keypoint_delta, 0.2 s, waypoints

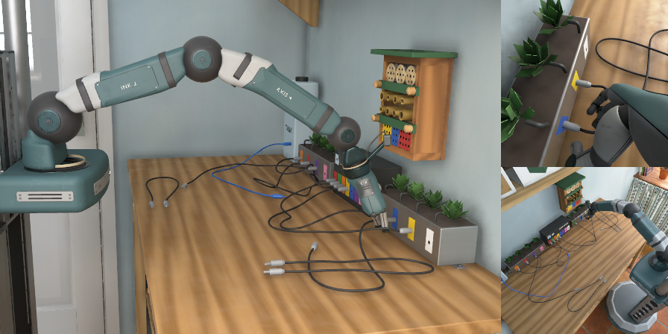R 325 427 1362, 42 67 61, 9 64 -76, 32, tips 15 14 108, 16 79 109, 6 44 74. Base. Camera 479, 0 22 97, 100 -2 0

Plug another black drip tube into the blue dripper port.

R470480491500497503500503496t499499500i500501500m500500499 B500500500
